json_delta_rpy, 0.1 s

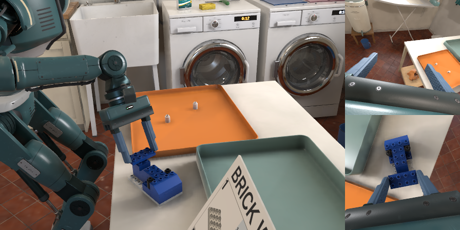R 420 -479 71, 27 -35 -90, -80 -60 0, 63. L 442 282 379, 82 -29 -50, -35 -93 -4, 110. Base. Camera 494 -1158 510, 1 89 -46, 100 -3 -5

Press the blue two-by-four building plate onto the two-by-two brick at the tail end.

{"right": {"position": {"x": -0.4, "y": -0.4, "z": -0.6}, "grip": 0.48}}
